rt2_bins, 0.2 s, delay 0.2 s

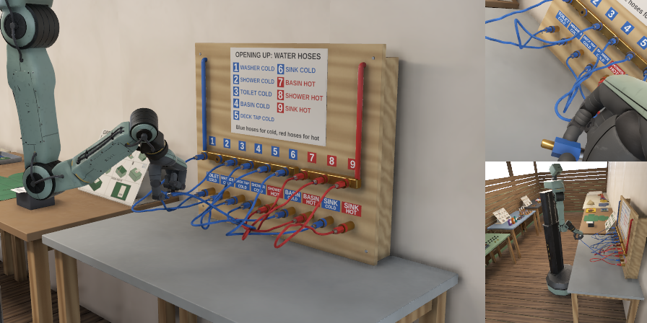R 408 -70 235, -2 3 -100, 68 73 1, 3, tips 20 40 128, 24 70 131, 8 54 76, -13 52 67. Base. Camera 158 -1727 683, 27 94 -20, 96 -28 -1

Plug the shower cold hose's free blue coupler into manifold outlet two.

0 138 158 143 138 149 97 255 128 128 128 128 128 128 128 128 128 128 128 128 128 128 128
